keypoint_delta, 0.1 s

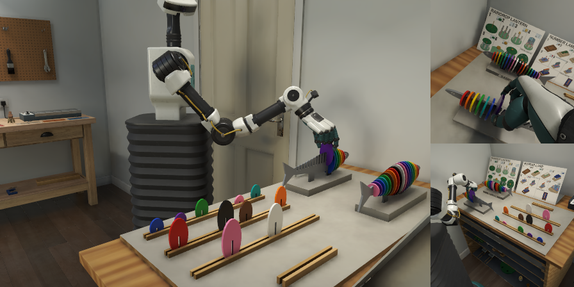R 414 285 1215, 25 95 17, 62 -2 -79, 32, tips 16 14 125, 15 77 126, 6 45 63, -10 43 56, -22 42 51. Base. Camera 439, 0 22 98, 100 1 0

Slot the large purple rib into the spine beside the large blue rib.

R500505500509499489490500513t499512498i501488498m500500500r500500500l500500500 B500500500
